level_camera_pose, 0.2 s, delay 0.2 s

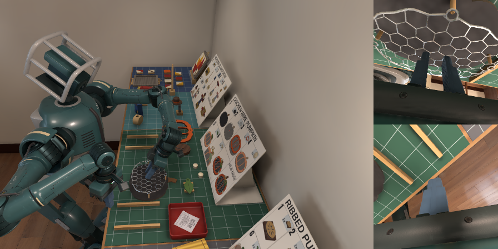R -229 756 645, -1 100 -1, -41 -1 -91, 0. L -125 817 858, -46 89 -5, 12 0 -99, 22. Base. Camera 863, 2 55 83, 100 -4 0
R443689411499600499459499409000 L469704464454589495512500401022 B500500500

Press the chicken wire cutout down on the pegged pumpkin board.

L469710465454589495512500401000
